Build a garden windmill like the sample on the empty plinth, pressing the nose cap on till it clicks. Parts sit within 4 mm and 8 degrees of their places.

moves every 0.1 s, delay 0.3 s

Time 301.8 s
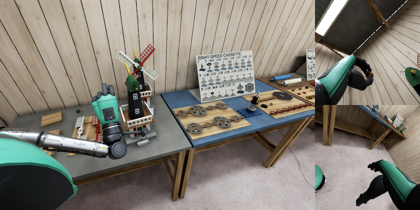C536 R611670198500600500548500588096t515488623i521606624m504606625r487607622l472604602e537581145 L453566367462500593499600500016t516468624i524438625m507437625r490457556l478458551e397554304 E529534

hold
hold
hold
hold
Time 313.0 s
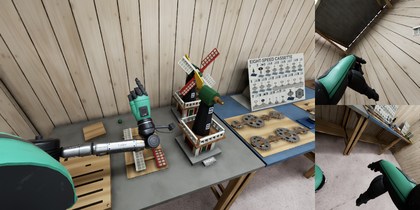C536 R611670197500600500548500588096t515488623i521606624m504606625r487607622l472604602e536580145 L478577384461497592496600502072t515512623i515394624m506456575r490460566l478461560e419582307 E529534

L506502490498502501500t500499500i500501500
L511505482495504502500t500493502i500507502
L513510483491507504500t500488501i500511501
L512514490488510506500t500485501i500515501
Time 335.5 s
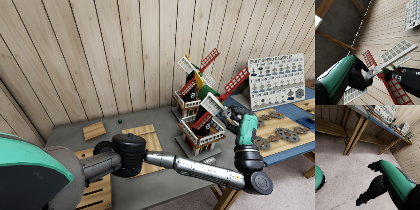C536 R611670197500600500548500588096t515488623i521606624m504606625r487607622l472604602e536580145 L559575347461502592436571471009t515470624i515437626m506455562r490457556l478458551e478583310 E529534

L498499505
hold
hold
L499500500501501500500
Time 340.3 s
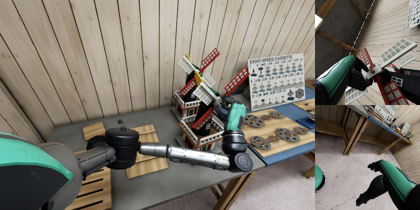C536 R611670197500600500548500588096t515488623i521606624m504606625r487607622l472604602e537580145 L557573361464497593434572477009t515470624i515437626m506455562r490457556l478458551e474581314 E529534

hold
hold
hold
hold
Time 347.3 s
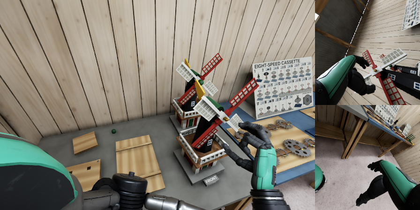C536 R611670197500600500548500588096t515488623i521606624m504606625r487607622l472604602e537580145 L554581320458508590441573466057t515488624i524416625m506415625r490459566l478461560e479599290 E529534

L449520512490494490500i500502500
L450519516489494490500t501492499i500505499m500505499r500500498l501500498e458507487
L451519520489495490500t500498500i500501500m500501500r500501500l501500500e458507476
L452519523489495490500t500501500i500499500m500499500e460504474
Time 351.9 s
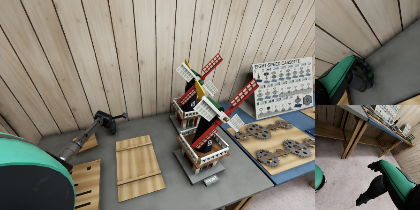C536 R611670197500600500548500588096t515488623i521606624m504606625r487607622l472604602e537581145 L430658407500600501528501404029t515475624i524431625m506430625r490460566l478461560e425592300 E529534

Lt500501500i500502500m500502500
Lt500492498i499503499m500503498r500500499l500500499
Lt501484495i499506498m500506497r500500497l501500497
Lt502477492i498509497m500509496
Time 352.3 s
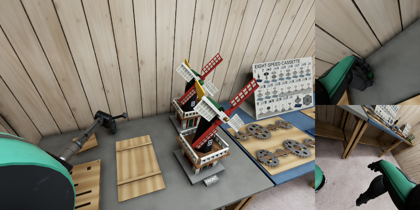C536 R611670197500600500548500588096t515488623i521606624m504606625r487607622l472604602e537581145 L430658407500600501528501404021t515472625i524435625m506435626r490460566l478461560e425592300 E529534

Lt502479493r500500497l501499497
L500495500i499510497m499510496r500500497l501500498
L500487500i499510497r500500497l500500498
L499477500r500500497l500500498
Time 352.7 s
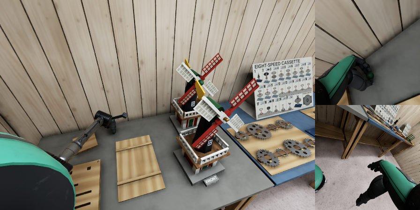C536 R611670197500600500548500588096t515488623i521606624m504606625r487607622l472604602e537581145 L430658407500600501528501404019t515470624i524436625m506436625r490460564l479461557e425592300 E529534

L500468499
L500465500r500499497l500499498
L500470500
L500480500
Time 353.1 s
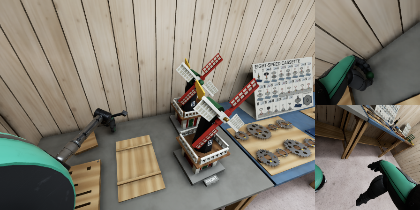C536 R611670197500600500548500588096t515488623i521606624m504606625r487607622l472604602e537581145 L430653407500600501528501404018t515469624i524437625m506436625r491460560l479460554e423592299 E529534

Lr499499499l500499498
hold
hold
Lr500499499
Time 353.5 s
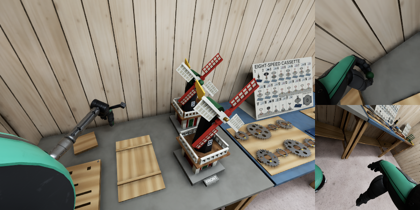C536 R611670197500600500548500588096t515488623i521606624m504606625r487607622l472604602e537581145 L430641407500600501528501404018t515469624i524437625m506436625r491459558l479459553e419590299 E529534

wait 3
B500499503
B499496510
B497491521
B496485533
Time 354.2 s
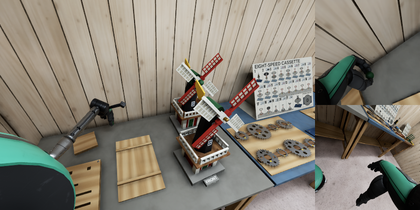C536 R611670197500600500548500588096t515488623i521606624m504606625r487607622l472604602e537581145 L430641407500600501528501404018t515469624i524437625m506436625r490458556l478459551e419590299 E529534

B495481544
B494477554
B493473563
B493470570
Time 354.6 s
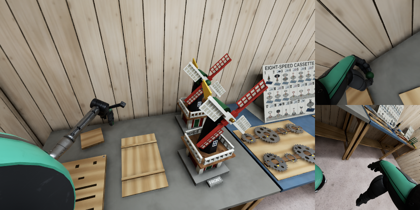C536 R611670197500600500548500588096t515488623i521606624m504606625r487607622l472604602e535581144 L430641406500600501528501404018t515469624i524437625m506436625r490458556l478459551e420590300 E529534

B492468575
B492466579
B492465581
B492465581
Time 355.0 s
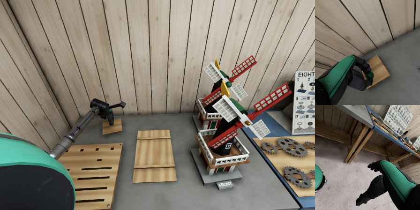C536 R611670197500600500548500588096t515488623i521606624m504606625r487607622l472604602e534581145 L430641407500600501528501404018t515469624i524437625m506436625r490458556l478459551e421590302 E529534

B492466579
L501500501 B492467576
B493469570
B493473563
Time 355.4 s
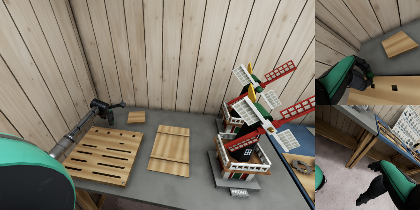C536 R611670197500600500548500588096t515488623i521606624m504606625r487607622l472604602e533581145 L430641407500600501528501404018t515469624i524437625m506436625r490458556l478459551e420590303 E529534

B494477555
B495480546
B496484536
B497490524
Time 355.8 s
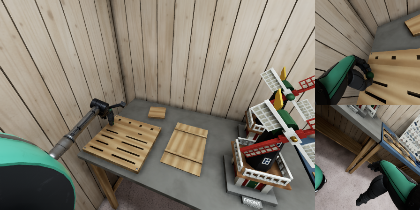C536 R611671197500600500548500588096t515488623i521606624m504606625r487607622l472604602e534581145 L430640407500600501528501404018t515469624i524437625m506436625r490458556l478459551e420590302 E529534

Lt500480494i498510497r500499499 B498495512
hold
hold
hold
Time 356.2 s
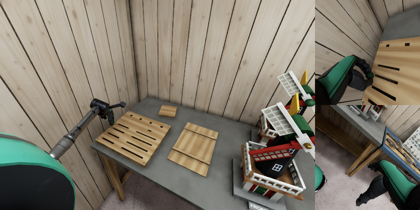C536 R610671198500600500548500588096t515488623i521606624m504606625r487607622l472604602e536581145 L430640407500600501528501404018t515469624i524437625m506436625r490458556l478459551e419590300 E529534

hold
hold
E496500
E476498
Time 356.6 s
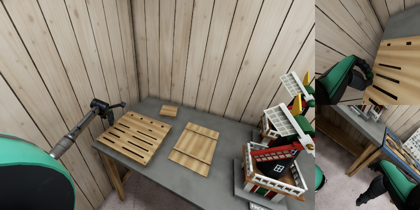C536 R611670197500600500548500588096t515488623i521606624m504606625r487607622l472604602e537581144 L430641407500600501528501404018t514470624i523437625m505436625r490457556l478459551e420590299 E529534

Lt502480493 E446495
E415492
E398491
E401491
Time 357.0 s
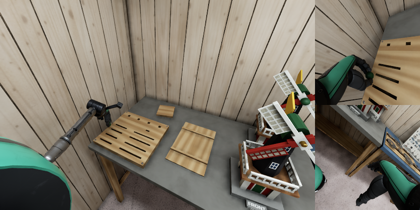C536 R611670200500600500546500589096t515488623i521606624m504606625r487607622l472604602e539581146 L426641405500600501530501405018t514470624i523437625m505436625r490457556l478459551e418590297 E527534

E425493
hold
hold
hold
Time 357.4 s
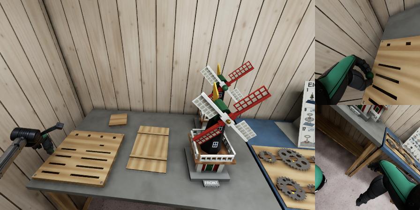C534 R613671248500600500505500600096t515488623i521606624m504606625r487607622l472604602e569581169 L360641359500600501566501425018t514469624i523437625m505436625r490457556l478459551e397591257 E503532

hold
hold
hold
hold
hold
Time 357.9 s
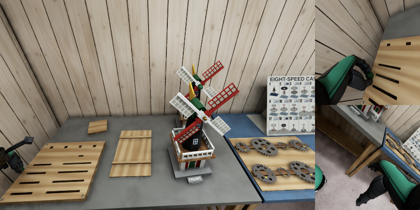C533 R611671260500600500495500600096t515488623i521606624m504606625r487607622l472604602e575582176 L347642344500600501574501433018t514469624i523437625m505436625r490457556l478459551e395591246 E497531

Ri501500500r500492501l500498501
Ri502500500m501500500r500462496l502480507 Lt503480493m500509497
Ri502500500m502500500r502437471l505449498
Rr502447450l507438471
Rr502474452l505459452
Rr501496473l502486464
Rl500500483
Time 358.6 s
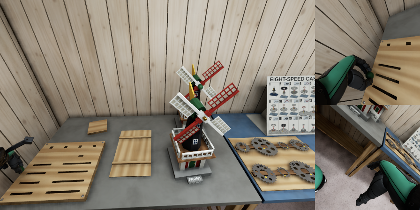C533 R611671260500600500495500600096t515488623i523606624m505606625r488552606l475565607e575582176 L347642344500600501574501433018t515469624i523437625m505436625r490457556l478459551e395591246 E497531

hold
R494501503t500505501i501492501m500494500r500500499l501501497 L505495499
R483504510499498500500t500511501m500489500r500500499 L513487499500502502500
R471506518498495499500t500508501i500493501m500489500 L524480498500505505500
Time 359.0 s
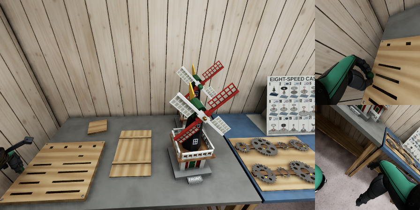C533 R611671260500600500495500600096t515488623i523606624m506606625r490540567l478538562e575582176 L347642344500600501574501433018t515469624i523437625m505436625r490457556l478459551e395591246 E497531

R462505525497492499500t500506500i500496500m500495500l500500499 L535478497500508508500
R458499531495489499500t500504501 L542479496500511511500
R459490534495487498500t500514501i500492501m500494500r500500498l500500498 L544481496500513513500
R462480534495486498500t500503500i500499500m500499500r500500499l500500499 L545482496500514514500
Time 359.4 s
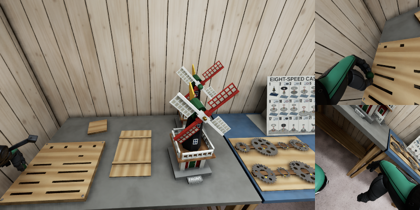C533 R602673265501600498490502599084t515497624i524597626m506595625r490540566l479539560e574583177 L354636343495600501570505429018t515469624i523437625m505436625r490457556l478459551e394592243 E497531

R466471533495486499500t500497499r500500501l500500501 L545484496500514513500
R471464533496487499500i500503499r500500501l500500501 L545485496500514513500
R475460531496487500500 L545485496500514514500
R479457529496487500500 L546486496500514514500e498499495
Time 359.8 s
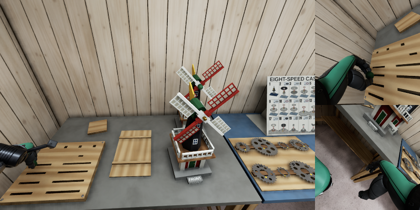C533 R585668279504600491472510595072t515505625i524592626m506593625r490540565l479539559e575590183 L372627341476597505554517418018t515469624i523437625m505436625r490457556l478459551e394593234 E497531

R483454528497487500500e536503534 L546486497500513513500e498499498
R485452527497487500500 L545487496500513513500
R487451525497487500500 L545487496500514513500
R489451524497487500500 L544488496500514514500
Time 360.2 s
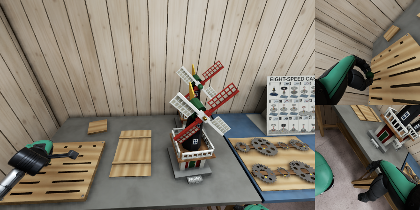C533 R575651292507599487454515588080t515499624i524594625m506594625r490540566l478539560e584594194 L391621340458590512532526409018t515469624i523437625m505436625r490457556l478459551e394594230 E497531

R491449523498488500500 L544488496500513514500
R493449523498488501500 L545488496501513513500
R494449522498488501500 L545488496501514513500
R495448522498488501500 L544488496500514513500
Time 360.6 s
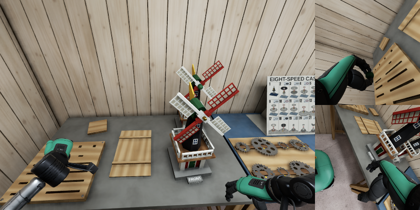C533 R570630303511598485439519577080t515499624i524594625m506594625r490540566l478539560e598595211 L409615339444580521507531405018t515469624i523437625m506436625r490457556l478459551e395594231 E497531

R495448521499488501500 L544488496500514513500
R496448521499488501500e515476549 L544488497500514514500e509505514
R496447520499489502500e522461544 L544489496500514514500e510505515
R497447520500489502500e522454540 L544489496500513513500e512506515
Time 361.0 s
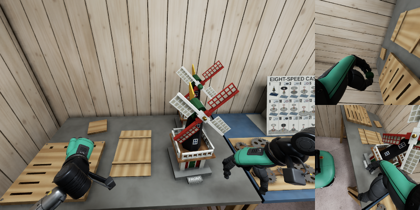C533 R568608312513598484426520564080t515499624i524594625m506594625r490540566l478539560e607591233 L428610337434567534482530406018t515469624i523437625m505436625r490457556l478459551e398597234 E497531

R498448520500489502500e514456537 L544489496501513513500
R498447521500489502500e505462537 L544489496501514513500
R498447521501489503500e500464535 L543489496500514513500
R498447521501489503500e496466534 L543489497500514514500
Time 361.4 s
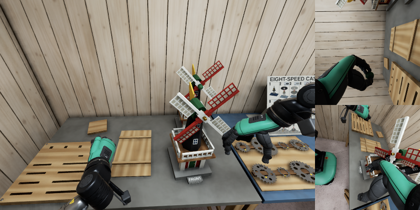C533 R566586321514598486416520551080t515499624i524594625m506594625r490540566l478539560e616576252 L447604336430553548459524412018t515469624i523437625m505436625r490457556l478459551e403599240 E497531

R498447521501490502500e491466535 L543489497500514514500
R497447521501490502500e488466533 L543490497500514513500
R497447522501490503500e485464531 L543489497501514513500
R497448523502490503500e483462528 L543489497501514513500
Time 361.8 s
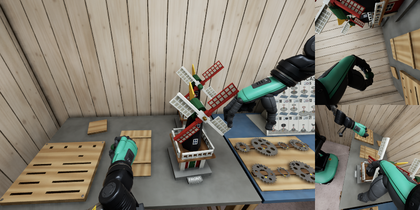C533 R566567328513598487409517538080t515499624i524594625m506594625r490540566l478539560e616561268 L463600335431540560440516421018t515469624i523437625m505436625r490457556l478459551e410602247 E497531

R496448524502490503500e480457526 L543489498500514513500
R494450525502490503500e476454524 L542489498500514513500e511499511
R491454528502490503500e471452522 L542489498500514514500e521498519
R488463529502491502500e469455518 L543489498500513514500e522498523
